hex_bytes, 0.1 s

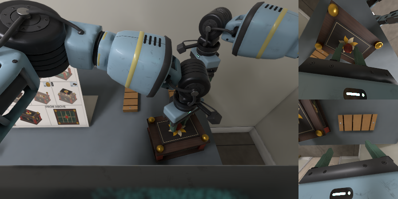R 187 384 430, 0 100 0, -24 0 97, 100. L 97 431 250, 0 100 1, -82 0 -57, 34. Base. Head 0 50. Camera 541, 0 77 64, 100 0 0

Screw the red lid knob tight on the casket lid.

80080080080080080017280080180080E7FA5A6DC7800800800800800
